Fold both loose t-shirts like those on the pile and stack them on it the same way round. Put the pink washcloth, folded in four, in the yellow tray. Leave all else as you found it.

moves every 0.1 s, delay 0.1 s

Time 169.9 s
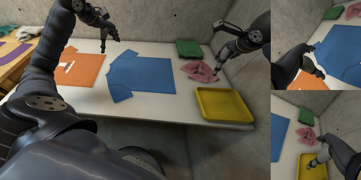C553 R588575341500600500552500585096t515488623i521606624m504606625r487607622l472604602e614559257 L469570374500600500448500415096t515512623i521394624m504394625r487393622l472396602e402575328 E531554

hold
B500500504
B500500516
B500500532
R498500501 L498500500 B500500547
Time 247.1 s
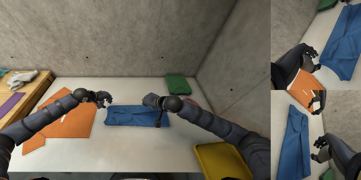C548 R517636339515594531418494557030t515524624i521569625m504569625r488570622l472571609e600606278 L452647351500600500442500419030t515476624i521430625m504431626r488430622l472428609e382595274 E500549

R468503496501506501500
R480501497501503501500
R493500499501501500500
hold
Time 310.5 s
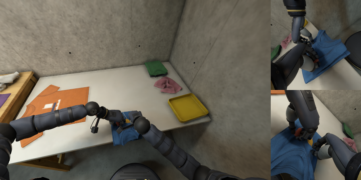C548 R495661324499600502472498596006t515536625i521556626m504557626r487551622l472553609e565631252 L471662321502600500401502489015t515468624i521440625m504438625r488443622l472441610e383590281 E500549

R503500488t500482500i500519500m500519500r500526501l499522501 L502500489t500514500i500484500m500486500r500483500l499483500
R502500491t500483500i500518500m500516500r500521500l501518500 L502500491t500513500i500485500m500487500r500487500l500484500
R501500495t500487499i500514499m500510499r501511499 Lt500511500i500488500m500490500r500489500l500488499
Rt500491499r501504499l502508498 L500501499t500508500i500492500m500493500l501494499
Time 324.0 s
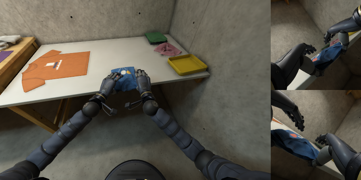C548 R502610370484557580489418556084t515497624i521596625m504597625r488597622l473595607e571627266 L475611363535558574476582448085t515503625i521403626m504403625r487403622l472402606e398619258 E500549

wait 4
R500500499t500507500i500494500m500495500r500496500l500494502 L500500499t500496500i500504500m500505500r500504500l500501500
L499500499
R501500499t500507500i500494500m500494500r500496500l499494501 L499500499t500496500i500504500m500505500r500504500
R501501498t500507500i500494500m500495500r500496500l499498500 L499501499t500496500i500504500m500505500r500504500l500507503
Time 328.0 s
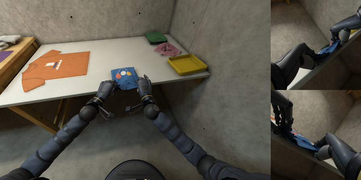C548 R503612366484557580489418556003t516532625i526550626m504550626r487547621l472589609e572628262 L472613359535558574475582448003t516465625i521446627m507448626r487453621l472451609e397619252 E500549

Ri493478489l500498501
Ri495476488l500497501 L500500500500500500500
hold
Rl501500500
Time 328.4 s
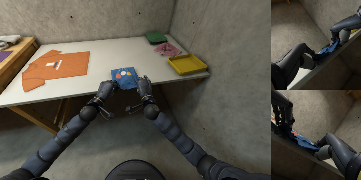C548 R503612366484557580489418556002t515533625i522551626m503550626r487547621l472587610e572628262 L472613359534557574476582448003t517465625i521446627m509448626r487453621l472451609e397619252 E500549

Rm502488494l500501500
R500499500 L500499501
R500494501498500500500l500501500 L500493501498500501500
R500487502497500499500e505493515 L500487502497500501500e484485517
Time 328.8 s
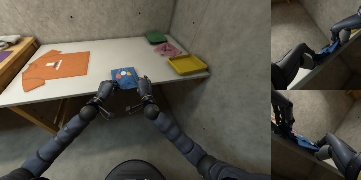C548 R503611366484558580489419557002t516533625i522551626m506550626r487547621l472588610e572628263 L472612360534558574475581447003t517465625i521446627m509448626r487453621l472451609e396618253 E500549

R499483504496500499500 L499483504497500502500
R499483505496500499500 L499483505496500502500
R498482506496500499500 L499482506496500502500
R498481507496500499500 L499481507496500502500
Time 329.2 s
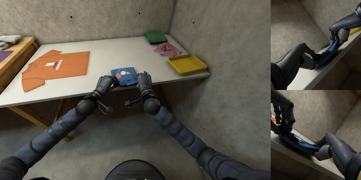C548 R503604368485563576488422562002t516533625i522551626m506550626r487547621l472588610e572624270 L472605362532563570473578443003t517465625i521446627m509448626r487453621l472451609e390610263 E500549

R498480508496500499500 L498480508496500501500
R499479509496500499500 L498480509496500501500
R498479511496500499500e498486525 L498480510496500502500
R497478513495500499500 L498479512496500502500
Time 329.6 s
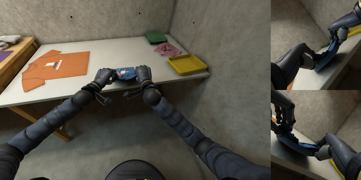C548 R502596372486568572487426566002t516533625i522551626m506550626r487547621l472588610e571619280 L471596365531568567472574438003t517465625i521446627m509448626r487453621l472451609e386602272 E500549

R497478515495500499500 L497478515496500502500
R497477518496500499500 L496477518496500502500
R496476520496499499500e500473532 L496476521496500502500
R495475522495500499500e501468534 L496475523496500502500
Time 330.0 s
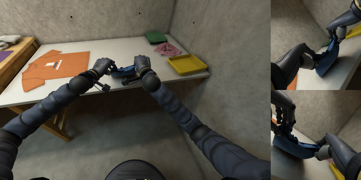C548 R500586379487573568486431571002t516533625i522551626m506550626r487547621l472588610e569610293 L469586373529573563470569434003t517465625i521447627m509448626r487453621l472451609e385593282 E500549

R496475525495500499500e498466531 L496474524495500502500
R495477523496500500500e499466527 L495476523496500502500
R497485513498500500500e502478517 L497485513498500501500
R500495504
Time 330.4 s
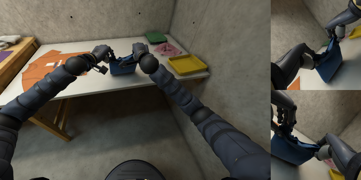C548 R499577388488576563485436575002t516533625i522551626m506550626r487547621l472588610e569598304 L468578381527577558468564430003t517465625i521447627m509448626r487453621l472451609e386584290 E500549

hold
L500500500
hold
hold
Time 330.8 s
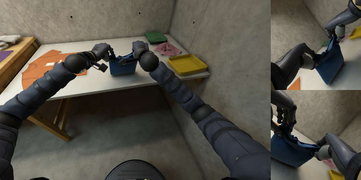C548 R499577388488576563485436575002t516533625i522551626m506550626r487547621l472588610e569597304 L468577382527577558468564431003t517465625i521447627m509448626r487453621l472451609e386584290 E500549

hold
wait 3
R500499500 L500499500
R500496499e500496500 L500496499e499494500
R500491499e500491500 L500491499e499489500
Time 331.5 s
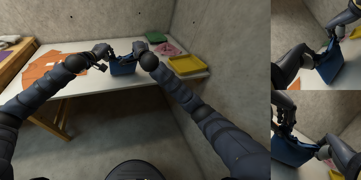C548 R499577388488576563485436575002t516533625i522551626m506550626r487547621l472588610e569597304 L468577381527577558468564430003t517465625i521447627m509448626r487453621l472451609e386583290 E500549

R500485499e500485500 L500485500e499484500
R500480500e499481501 L500480500e500480500
R500475500e499477502 L500475500e500477501
R500474500e499476502 L500473499e500477501
